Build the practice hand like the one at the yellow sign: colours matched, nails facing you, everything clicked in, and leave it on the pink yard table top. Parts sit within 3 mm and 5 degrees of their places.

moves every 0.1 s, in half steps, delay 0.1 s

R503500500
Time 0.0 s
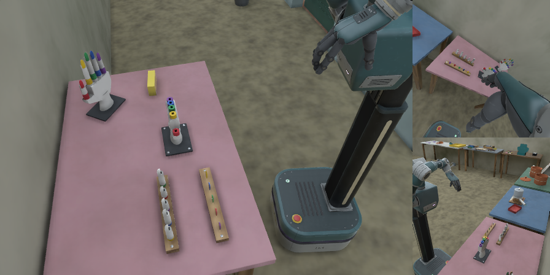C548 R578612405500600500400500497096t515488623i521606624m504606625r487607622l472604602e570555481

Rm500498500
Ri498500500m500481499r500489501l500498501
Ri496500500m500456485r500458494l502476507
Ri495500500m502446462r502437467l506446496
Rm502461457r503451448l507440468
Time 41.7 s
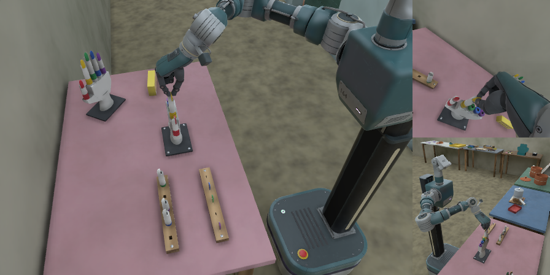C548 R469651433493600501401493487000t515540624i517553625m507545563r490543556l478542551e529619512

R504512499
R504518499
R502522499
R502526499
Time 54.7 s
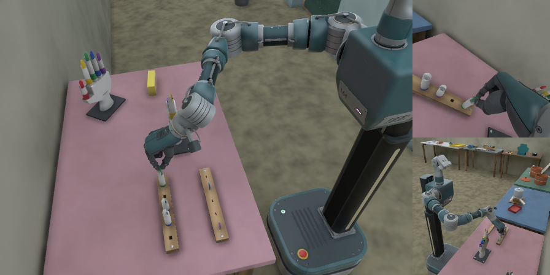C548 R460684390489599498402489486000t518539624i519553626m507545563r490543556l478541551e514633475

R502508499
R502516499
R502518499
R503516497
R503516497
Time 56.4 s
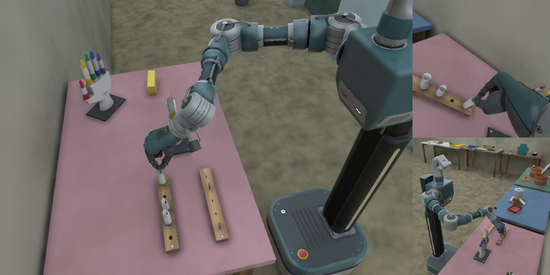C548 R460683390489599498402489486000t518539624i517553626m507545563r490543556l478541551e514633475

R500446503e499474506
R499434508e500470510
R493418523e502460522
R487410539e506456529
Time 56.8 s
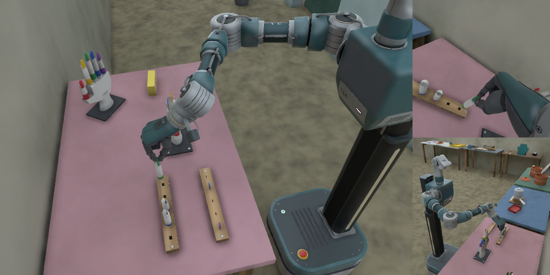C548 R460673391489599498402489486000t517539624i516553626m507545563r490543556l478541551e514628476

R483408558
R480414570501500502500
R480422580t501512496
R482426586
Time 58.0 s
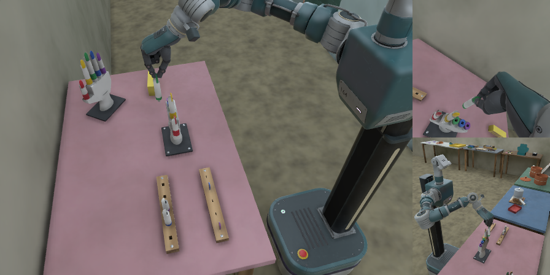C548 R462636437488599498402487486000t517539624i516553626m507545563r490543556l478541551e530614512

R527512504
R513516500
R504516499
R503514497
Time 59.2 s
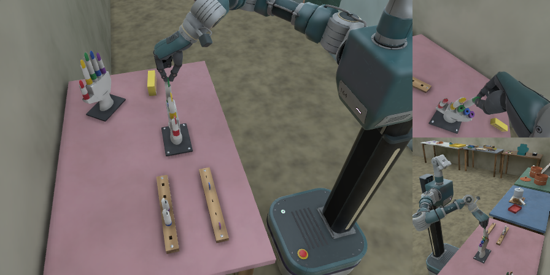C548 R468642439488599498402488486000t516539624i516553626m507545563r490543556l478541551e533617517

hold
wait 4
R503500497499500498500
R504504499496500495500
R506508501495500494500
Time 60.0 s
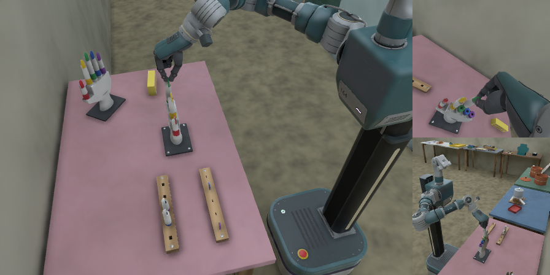C548 R468642439488599497402488486000t516539624i516553626m507545563r490543556l478541551e533617517

R504512502
R503512500t500512496
R503512497
R503510497
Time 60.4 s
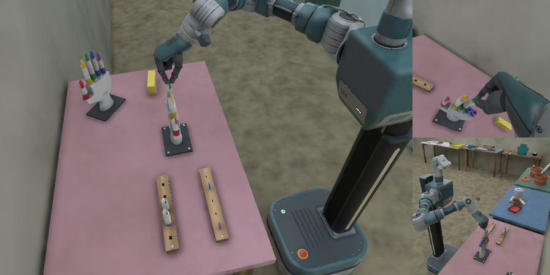C548 R468645440491599495401490486000t516539624i516553626m507545563r490543556l478541551e534618518

R503510497
R503510500
R504512499
R503512497
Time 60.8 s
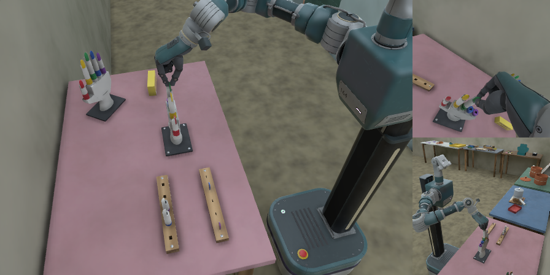C548 R468647440491599495401490486000t515540624i516553626m507545563r490543556l478541551e534619518

R503508497
hold
hold
hold
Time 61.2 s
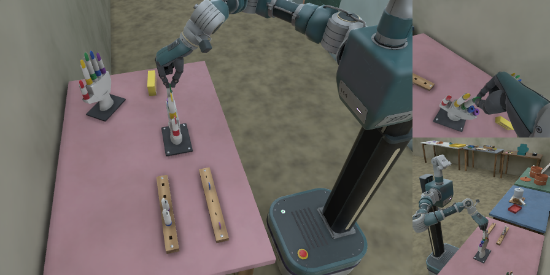C548 R468648440491599495401490486000t515540624i516553626m507545563r490543556l478541551e534619518

R502506499
R502512499500500500500
R502516499
R503520497
R503524497
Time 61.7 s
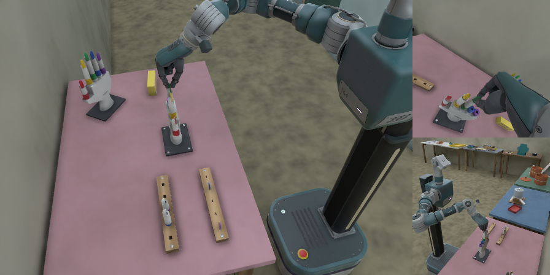C548 R468649439490599494402489486000t515540624i516553626m507545563r490543556l478541551e534620518

R504526499
R504532499
R503536500
R503540500
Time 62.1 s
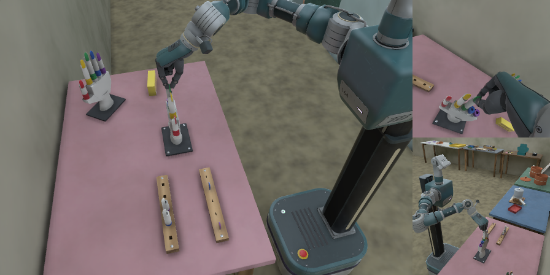C548 R468649439489599494402488487000t515541624i516554626m507545563r490543556l478541551e535620519

R503544500
R503550500
R497502497502500499500
hold
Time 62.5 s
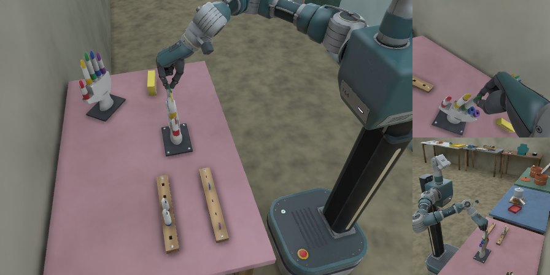C548 R468649439487599493402486487000t515541624i516555626m507545563r490543556l478541551e535621519

R496502498
hold
R502504499500500500500
hold
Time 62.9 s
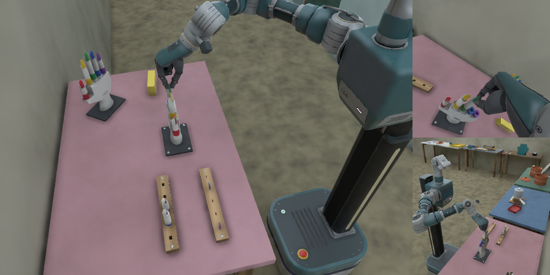C548 R468649439488599494402487486000t515539624i516553626m507545563r490543556l478541551e535621519

R502500499
R502494499
R502492499
R502492499
hold
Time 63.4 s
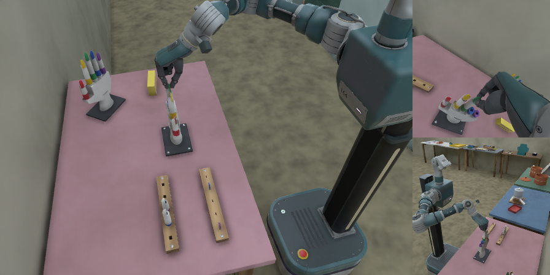C548 R468649439489599494402488486000t515539624i516553626m507545563r490543556l478541551e535621519

hold
R502494499t501506498i501494498
R502496499t500501500i500501500
R503498497t500499500
R503500497t500499500i500502500
Rt500499500i500502500
R502496499t500498500i500503500
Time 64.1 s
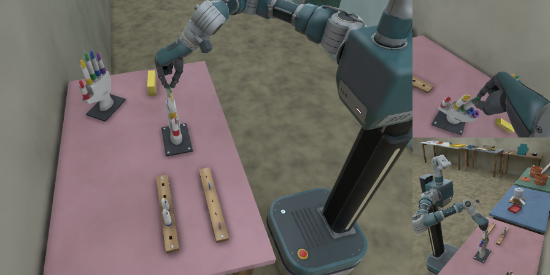C548 R468648439488599493402487486000t515536625i516554626m507545563r490543556l478541551e535620519

R503488497t500494499i499507500m500499504r500499504l500499502
R503480497t500495499i499506500l501498505
R505468496t500498500m500499507r500498507l500499504
R508458491m500500503
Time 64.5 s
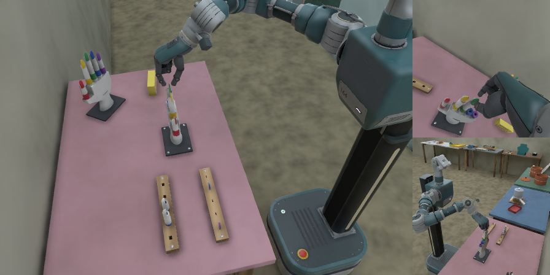C548 R468646439488599493402487486006t515531624i516561626m507544566r490542560l478540555e534620518

R519462469m500500502r500501503l500500502
R531480446502498499500m499500502r500500502e478478469
R542508422503498497500r500500502l501500502e469486458
R549532411503498497500m500500502
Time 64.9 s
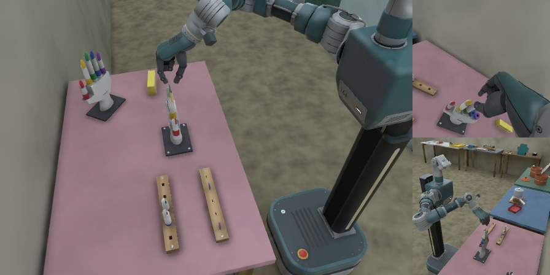C548 R471640432489599494402488486006t515532625i516562626m506544570r490541564l478540557e532617515

R551552407503498497500m500500502r500499501l500500502
R549560411m500500502r500499501
R547568415502498499500m500500502l500499501
R547572418502496499500m500500502
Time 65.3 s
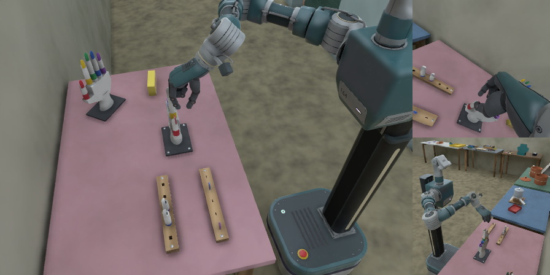C548 R482652412490599496402490484006t515532625i516562626m506544573r490540566l478539559e522619500

R544576421502496499500e471526439
R544580423502498499500l501500500
R540586429503498497500
R537590434
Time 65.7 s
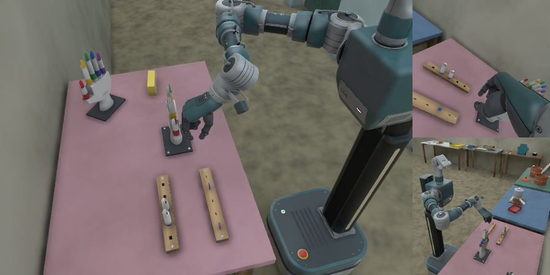C548 R489667398491600497402491482006t515532625i516562626m506544574r490540566l479539559e517623489

R531596444502498499500e489550445
R528598452502498499500e493550454
R519594466e499550467
R512582477502498499500e502546477
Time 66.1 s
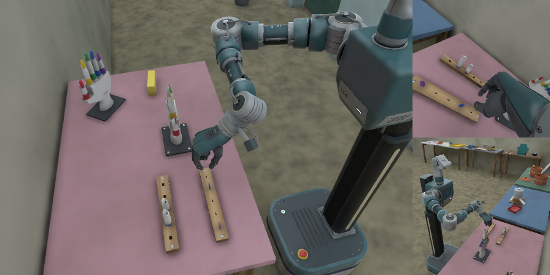C548 R495686387493600498402492481006t515532625i516562626m506544574r490540566l479539559e514633477

R507566489e504536489
R505550496e503524497
R502534499
R502522499
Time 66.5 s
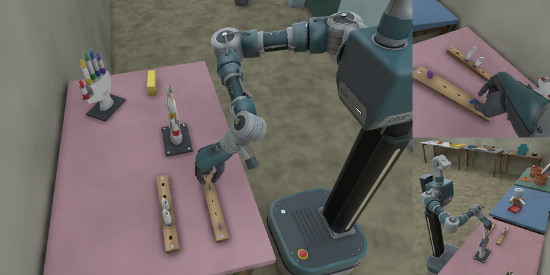C548 R496699386493600499402493480006t515532625i516562626m506544574r490540566l479539559e515641474

R502514499
R503510497
hold
hold
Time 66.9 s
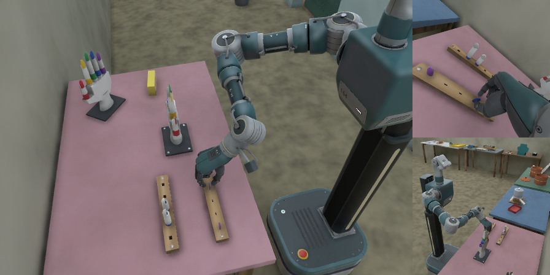C548 R496702386493600499402493480006t515532625i516562626m506544574r490540566l479539559e515643473

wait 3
R503498500t500506500i500494500
hold
Rt500506500i501494500
Rt500506500i501494500
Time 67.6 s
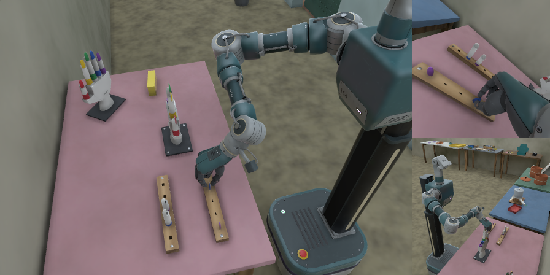C548 R496702386493600499402493480000t515536625i516558626m506544574r490540566l479539559e515643473

R502500499t500506500i501494500
Rt501504498i501495498
Rt501509496i501490496m500500497r500501498l500500498
Rt502515494i502488495r500500497
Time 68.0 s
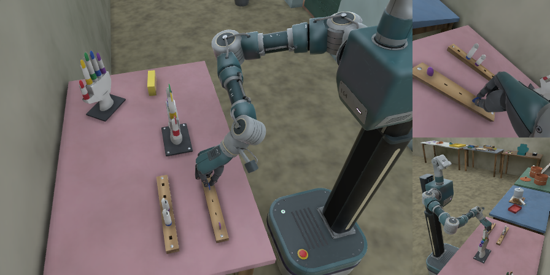C548 R496702386493600499402493480000t515538626i517553626m506544574r490540566l479539559e515643473

Rt502516494i502491496m500500497r500500497l501500497
Rt502515494i502493496m500500497r500500497
Ri501493496m500500497r500500497l501501498
Rt501515495i501491495m500500497r500500497l500500498
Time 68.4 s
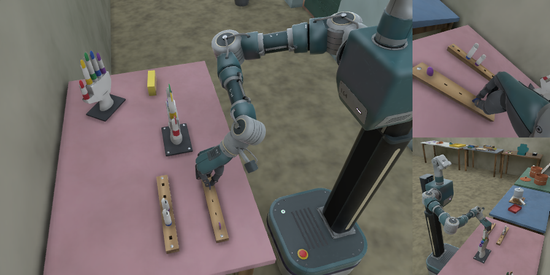C548 R496702386493600499402493480000t515538625i517552626m506544570r490540563l479539556e515643473

R502498499t501512496i501488495m500500497r500500497l500500498
hold
Rm500500497r500501497l500501498
R502496499
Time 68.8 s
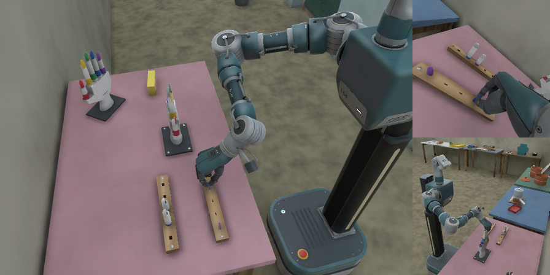C548 R496702386493600499402493480000t515540624i516554625m506544567r490540559l479539554e515643473

R502490499m500500497l500501498
R503482500
R503472500m500501498r500501499l500501499
R500462497
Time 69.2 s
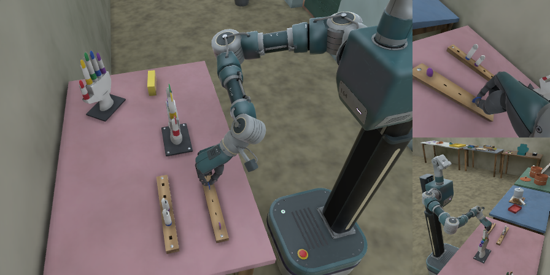C548 R496700386493600499402493480000t515540624i516554625m506544563r490541557l478541552e515642474

R497452493
R489444483500502500500r499502499e493466488
R477436472
R466434461498504501500
